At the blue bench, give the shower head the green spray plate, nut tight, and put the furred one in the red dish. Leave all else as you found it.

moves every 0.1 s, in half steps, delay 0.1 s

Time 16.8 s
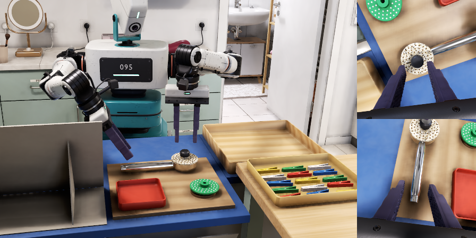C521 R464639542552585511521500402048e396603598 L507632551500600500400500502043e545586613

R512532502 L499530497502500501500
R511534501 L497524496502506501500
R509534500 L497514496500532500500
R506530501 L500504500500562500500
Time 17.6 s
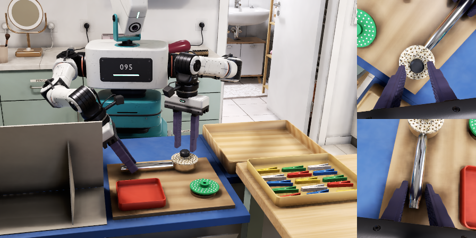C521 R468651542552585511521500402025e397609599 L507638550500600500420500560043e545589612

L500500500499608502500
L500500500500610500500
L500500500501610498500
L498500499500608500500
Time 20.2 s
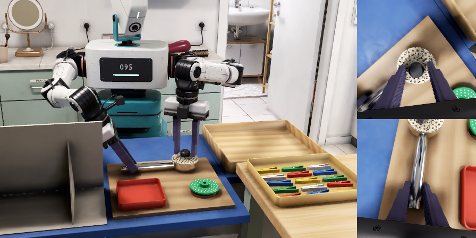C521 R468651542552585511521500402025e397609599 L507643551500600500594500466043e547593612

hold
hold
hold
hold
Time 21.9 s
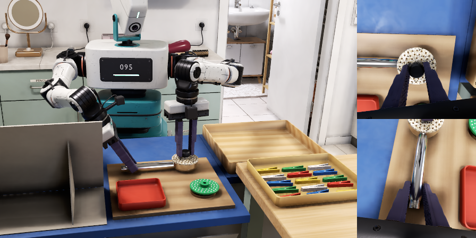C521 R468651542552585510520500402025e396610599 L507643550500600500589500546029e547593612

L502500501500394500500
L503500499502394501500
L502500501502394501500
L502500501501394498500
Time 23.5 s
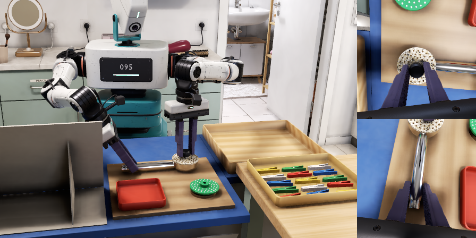C521 R468651542552585511520500402025e397610599 L508643550500600500415500448029e547591613

L499498502500394500500
L498500499500394500500
L498500499500394500500
L498500499500394500500
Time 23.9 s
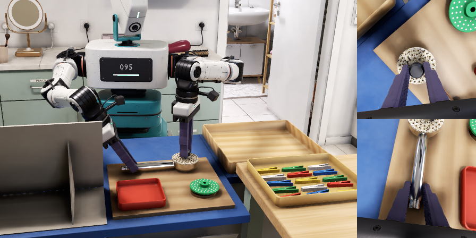C521 R468651542552585511521500402025e397610599 L508643551500600500478500402029e547591613

L498498499500400500510
L500498500500428500509
L500500500500460500500
L500500500500482500500
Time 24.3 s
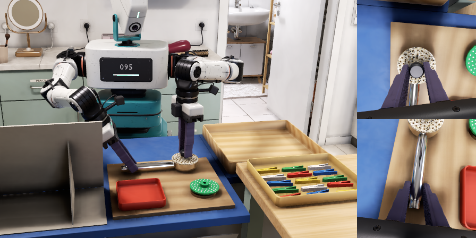C521 R468651542552585511520500402025e396610599 L507642550500600500546500411035e547590613

L500502500500500500500
L500500500500534500500
L501500498502566501500
L501500498502588501500
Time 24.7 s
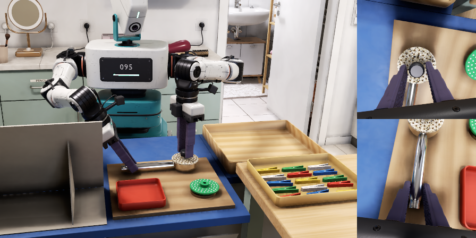C521 R468651542552585511520500402025e397610599 L507642551500600500543500410038e547591613

L500502500500600500500
L500502500498604499500
L500500500500606500500
L500500500500606500500
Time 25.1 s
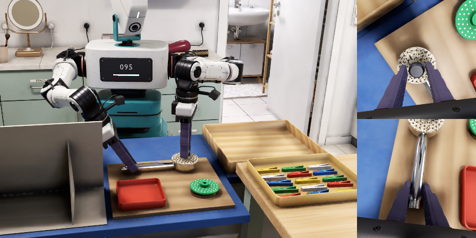C521 R468651542552585511520500402025e397610599 L507642550500600500473500404038e547591612

L500502500500606500500
L500502500500606500500
L500500500500606500500
L500500500500604500500
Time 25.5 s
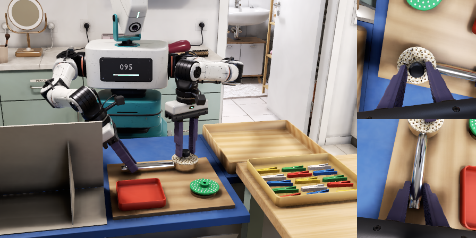C521 R468651542552585511520500402025e397610599 L507643550500600500412500453038e547592612

L501500498500604500500
L501500498500606500500
L500500500500606500500
L500500500500606500500
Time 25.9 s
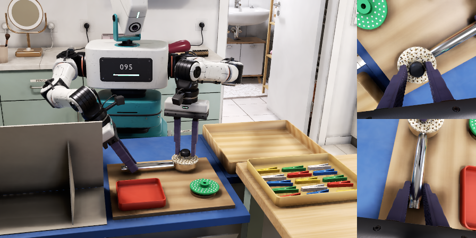C521 R468651542552585511520500402025e397610599 L508642550500600500405500531038e546592612

L500500500500606500500
L500500500502604501500
L500500500502604501500
L498502499500606500500
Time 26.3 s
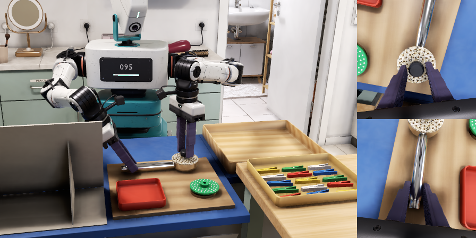C521 R468651542552585511520500402025e397610599 L508642551500600500456500590038e546593612

L500502500500606500500
L500500500500604500500e500494500
L501500498500604500500
L501500498500606500500
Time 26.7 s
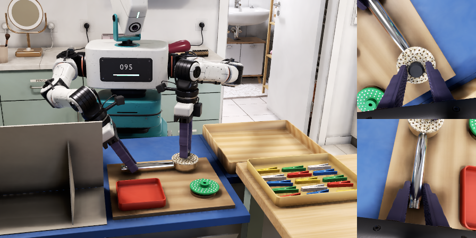C521 R468651542552585511520500402025e397610599 L507642551500600500533500594038e546592612

L500500500502606501500
L500500500502606501500
L500500500500606500500
L500500500500604500500
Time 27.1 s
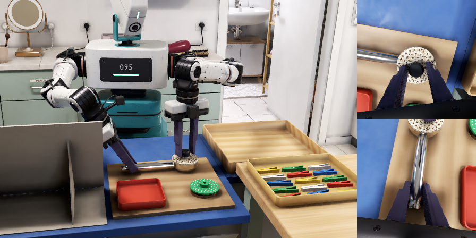C521 R468651542552585511520500402025e397610599 L507642550500600500591500541038e546593612

L500502500500600500462
L500502500500574500500
L500500500500542500500
L500500500500518500500
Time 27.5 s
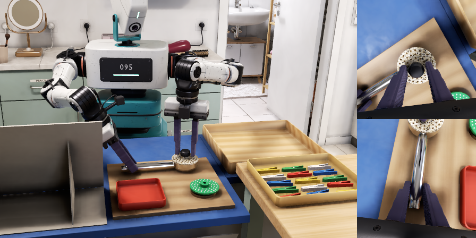C521 R468651542552585511520500402025e397610599 L507642551500600500596500473038e547593612

hold
hold
hold
hold
L501500498500466500500
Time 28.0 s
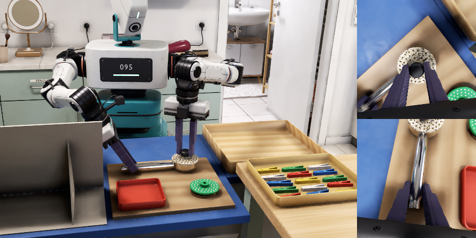C521 R468651542552585510520500402025e397610599 L507642551500600500594500465028e547593612

L501500498500430500500
L501500498500408500500
L500500500500400500500
L500500500500396500500
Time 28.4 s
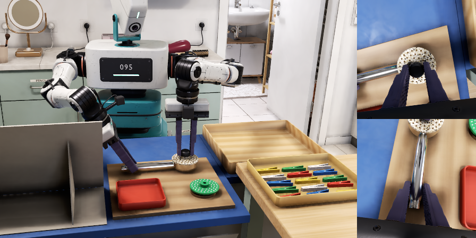C521 R468651542552585510520500402025e397610599 L507642550500600500598500518028e546593612

L500500500501394498500
L503500499501394498500
L502500501501394498500
L502500501501394498500e501494503
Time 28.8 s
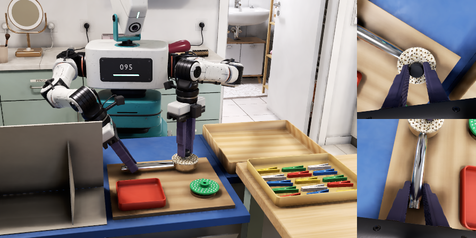C521 R468651542552585511520500402025e397610599 L507642550500600500555500583028e547593612

L502500501501394498500
L503500499501394498500
L502500501501394498500
L502500501501394498500
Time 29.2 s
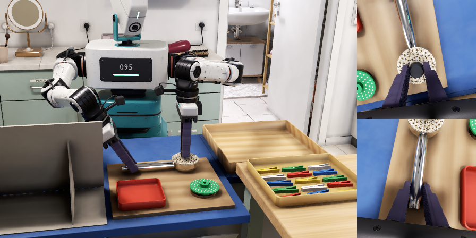C521 R468651542552585511520500402025e397610599 L507642550500600500479500598028e547592612

L502500501502396501500
L502500501502396501500
L502500501502394501500
L500500500500394500500
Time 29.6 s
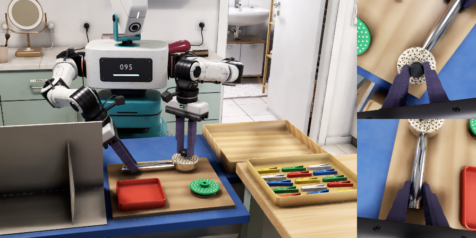C521 R468651542552585511521500402025e397610599 L507642550500600500415500553028e547592612

L500500500502394501500
L500500500502394501500e499490502
L500500500500394500500
L500500500500394500500
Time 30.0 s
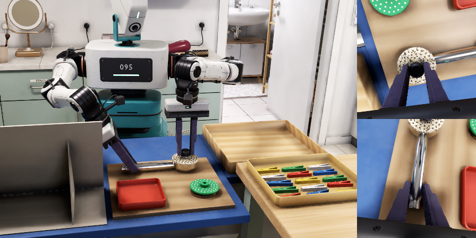C521 R468651542552585511521500402025e397610599 L508642550500600500403500475028e547591612

L500500500500394500500
L500500500500396500500
L498500499500396500500
L498500499500394500500
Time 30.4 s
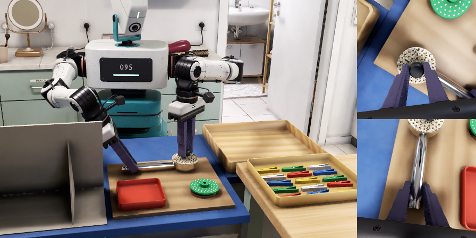C521 R468651542552585511521500402025e397610599 L508642551500600500450500413028e547591613

L498500499500394500500
L498500499500394500500
L500500500500400500510
L500500500500428500500
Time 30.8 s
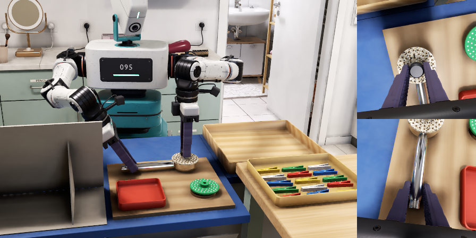C521 R468651542552585511520500402025e397610599 L507642551500600500527500404028e547590613

L500500500500458500500
L500500500500482500500
L500500500500500500500
L501500498500534500500
